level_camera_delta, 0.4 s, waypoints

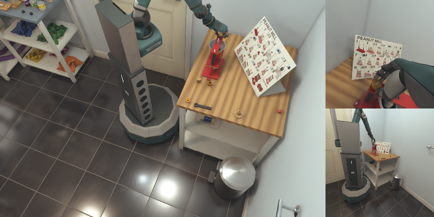R 297 1117 1184, 15 94 31, 88 1 -47, 15, tips 4 33 122, 26 62 125, 6 64 125. Base. Camera 2125, -5 86 51, 100 6 0

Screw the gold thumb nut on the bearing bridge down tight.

R501501501500501501486t515519494i495489496m498489496
